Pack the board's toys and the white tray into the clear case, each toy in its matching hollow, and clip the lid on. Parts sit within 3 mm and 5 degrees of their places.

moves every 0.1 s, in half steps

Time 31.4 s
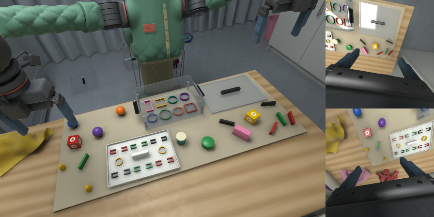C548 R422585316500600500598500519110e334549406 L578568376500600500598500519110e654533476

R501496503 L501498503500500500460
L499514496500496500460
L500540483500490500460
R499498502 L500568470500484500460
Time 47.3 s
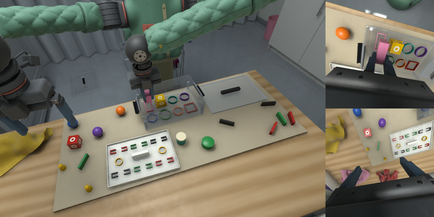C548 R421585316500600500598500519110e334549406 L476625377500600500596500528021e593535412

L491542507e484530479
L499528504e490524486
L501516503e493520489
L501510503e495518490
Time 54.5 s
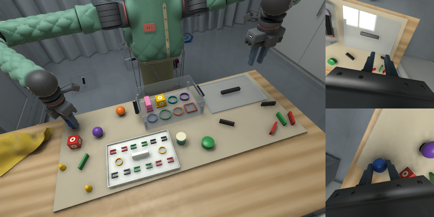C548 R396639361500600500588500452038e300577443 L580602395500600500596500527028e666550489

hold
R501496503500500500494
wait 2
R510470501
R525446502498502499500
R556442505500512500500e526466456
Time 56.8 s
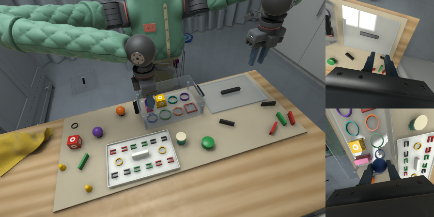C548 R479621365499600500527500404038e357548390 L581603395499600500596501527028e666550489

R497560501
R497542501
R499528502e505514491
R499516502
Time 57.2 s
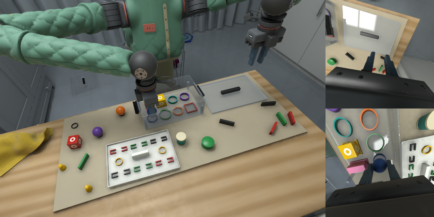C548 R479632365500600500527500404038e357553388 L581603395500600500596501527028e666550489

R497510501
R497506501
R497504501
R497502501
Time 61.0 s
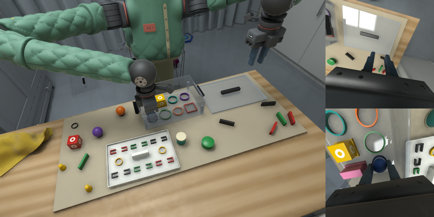C548 R478638365500600500528500404044e357556387 L581603395500600500596501527028e666550489

R499498502
R499482502
R499456502e503482503
R495428502500500500508e499468510
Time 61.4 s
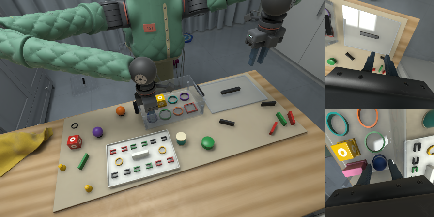C548 R478636365500600500528500404046e357554388 L581603395500600500596501527028e666550489

R492404504e493464514
R471408509e472472524
R438436519e447490536
R410466526e423506549
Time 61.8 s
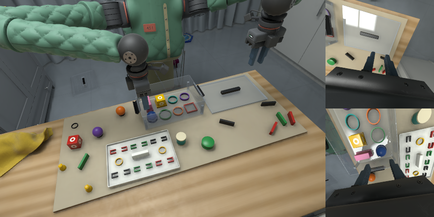C548 R472617367500600500528500404054e349547395 L581603395499600500596501527028e666550489

R398490530e412522556
R400510531e419534554
R403524529e421538557
R426536523e443538541
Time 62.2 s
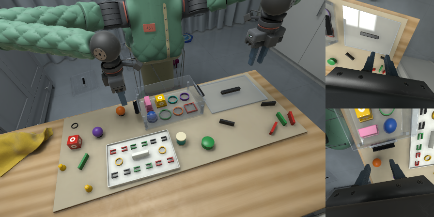C548 R453618372500600500528500404054e330553408 L581602395500600500596501527028e666550489

R455546514e469530521
R481542506
R495530502
R499520504
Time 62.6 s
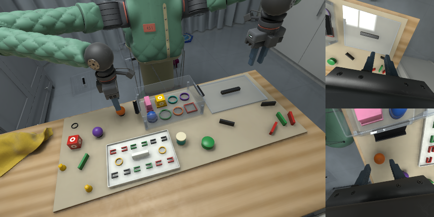C548 R444628374500600500528500404054e325558412 L581603395500600500596500527028e666550489

R499508502
R499502502
hold
hold
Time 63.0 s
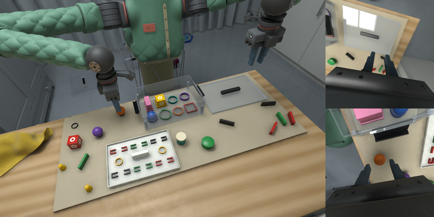C548 R444629375500600500528500404054e325559412 L581603395500600500596500527028e666550489

hold
hold
hold
R501498503
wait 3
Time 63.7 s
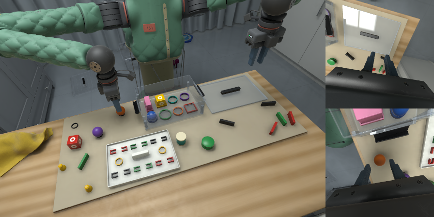C548 R444629375500600500528500404054e325559411 L581603395500600500596500527028e666550489

R499520502
R499540502
R499540502
R499528502
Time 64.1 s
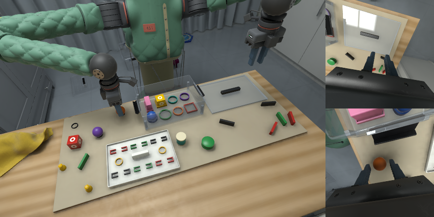C548 R445637375500600500528500404054e325562410 L581603395500600500596500527028e666550489

R499518504
R499510504
hold
hold
R500498500500500500478
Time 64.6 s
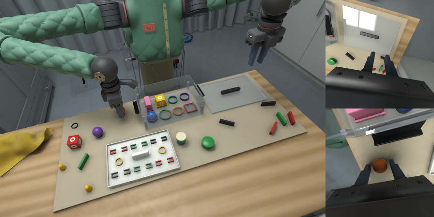C548 R444639375500600500528500404054e325563410 L581602395500600500596500527028e666550489

hold
hold
hold
hold
hold
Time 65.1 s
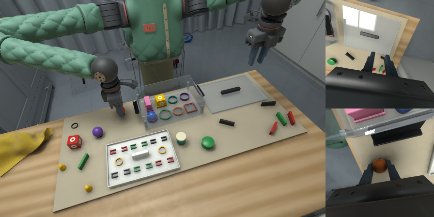C548 R445639375500600500528500404038e325563410 L581603395500600500596500527028e666550489

R499468502e504484499
R504434501e504474501
R518410502e517462493
R538406501e535454478
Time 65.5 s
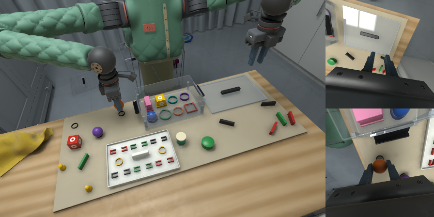C548 R446628375500600500528500404038e326558410 L581602395500600500596500527028e666550489

R564416499e556450461
R585436498e576452446
R601460497e593462435
R607478497e597470435
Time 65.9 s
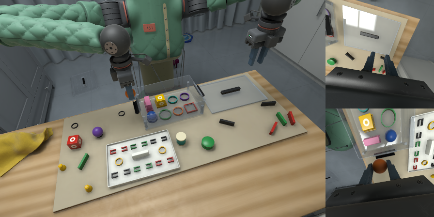C548 R464614374499600500528500404038e341547401 L581603395500600500596500527028e666550489

R607488497e605474437
R609492498e608480441
R609500498e609488443
R604512499e605496448
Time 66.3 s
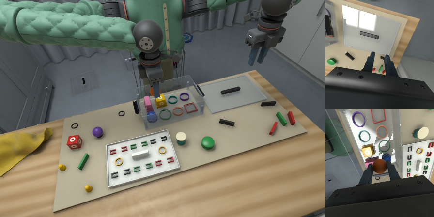C548 R485613373499600500527501404038e364541388 L581603395500600500596500527028e666550489

R589538500499500497500e597512454
R574564501e583530457
R547572500e559538466
R523570500
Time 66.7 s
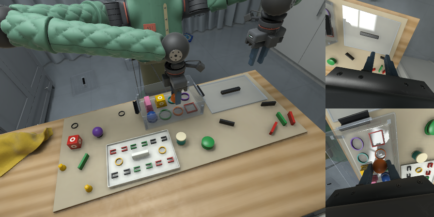C548 R505625373500600500528500404038e381545380 L581603395500600500596501527028e665550489

R506558500
R500542500
R499528502
R499518502
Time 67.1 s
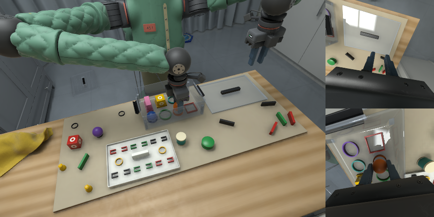C548 R506635373500600500528500404038e383550377 L581603395500600500596501527028e666550489

R497512501
R497508501
R497504501
R497502501
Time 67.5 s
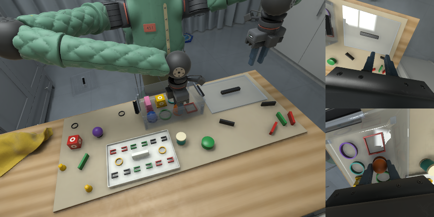C548 R506638373500600500528500404038e383552377 L581603395500600500596501527028e666550489

hold
hold
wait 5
R497498501500500500510
R497498501500500500508
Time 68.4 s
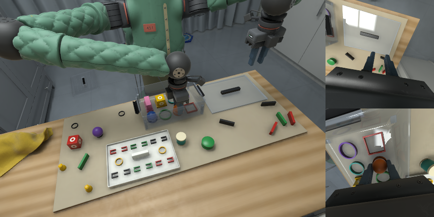C548 R506638372500600500528500404040e383552377 L581603395500600500596501527028e666550489

hold
R497496501
R497482501
R497456501e502480505
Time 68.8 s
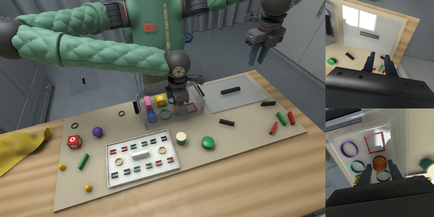C548 R506637372500600500528500404046e383551377 L581603395500600500596501527028e666550489

R497426501
R499404502
R508408488
R522424461e525476500
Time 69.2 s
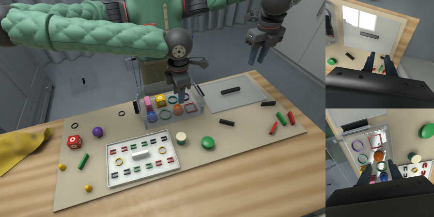C548 R507617370500600500528500404046e382543380 L581602396500600500596501527028e666550489

R537456437500500500512e548492489
R547494421e560512479
R549520415e567528473
R550526414e571534472
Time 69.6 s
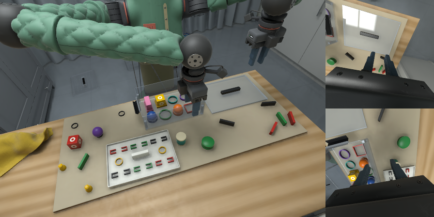C548 R518617353500600501528501404058e393543377 L581603395500600500596501527028e666550489

R548526417e573536475
R549526415e576538476
R543528426e569538480
R533532444
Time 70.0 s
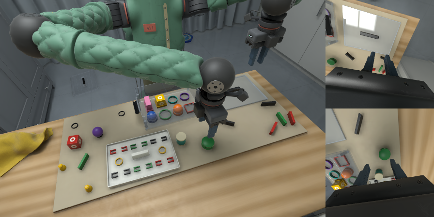C548 R528623335500600501528501404058e407549373 L581603395500600500596501527028e666550489

R518532468
R506524489
R500516500
R497508501
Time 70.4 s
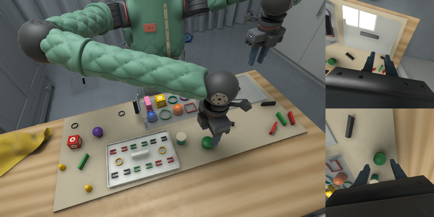C548 R530629332500600500528500404058e410553371 L581603395500600500596500527028e665550489

R497504501
hold
hold
hold
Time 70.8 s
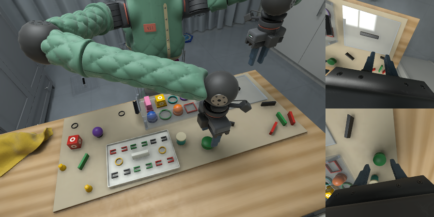C548 R530629332500600500528500404058e410554371 L581603395500600500596501527028e666550489

R497518501
R497540503
R497542503
R497530501
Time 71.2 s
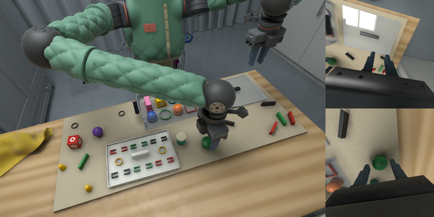C548 R530637332500600500528500404058e410557370 L581603395500600500596501527028e666550489

R499518502
R499510502
hold
hold
